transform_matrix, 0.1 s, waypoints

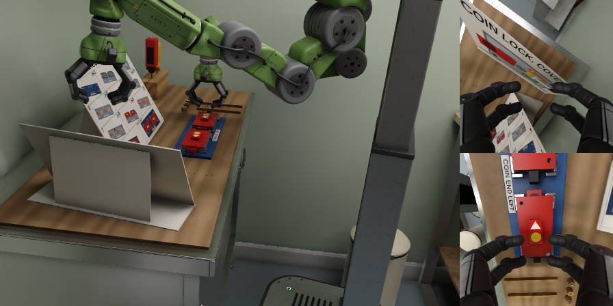R 489 -37 79, 0 1 -100, 98 19 0, 33, tips 18 -24 131, 18 25 131, -18 24 130, -18 -24 130. L 522 559 265, 11 9 -99, 75 65 14, 45, tips 18 31 131, 18 -30 131, -18 -30 131, -18 29 130. Base. Camera -54 1448 621, 26 -87 -41, -95 -32 6
right matrix: -0.194 0.981 -0.003 0.489 0.981 0.194 0.006 -0.037 0.006 -0.002 -1.000 0.079; gripper: 0.033; thumb: 0.018 -0.024 0.131; index: 0.018 0.025 0.131; middle: -0.018 0.024 0.130; ring: -0.018 -0.024 0.130
left matrix: -0.656 0.747 0.108 0.522 0.755 0.650 0.088 0.559 -0.004 0.139 -0.990 0.265; gripper: 0.045; thumb: 0.018 0.031 0.131; index: 0.018 -0.030 0.131; middle: -0.018 -0.030 0.131; ring: -0.018 0.029 0.130
base: 0.000 0.000 0.000

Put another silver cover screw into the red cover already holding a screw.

right matrix: -0.194 0.981 -0.003 0.493 0.981 0.194 0.005 -0.045 0.006 -0.002 -1.000 0.079; gripper: 0.028; thumb: 0.018 -0.019 0.131; index: 0.018 0.020 0.131; middle: -0.018 0.019 0.130; ring: -0.018 -0.019 0.130
left matrix: -0.656 0.747 0.108 0.522 0.755 0.650 0.088 0.558 -0.004 0.139 -0.990 0.265; thumb: 0.018 0.030 0.131; middle: -0.018 -0.029 0.130
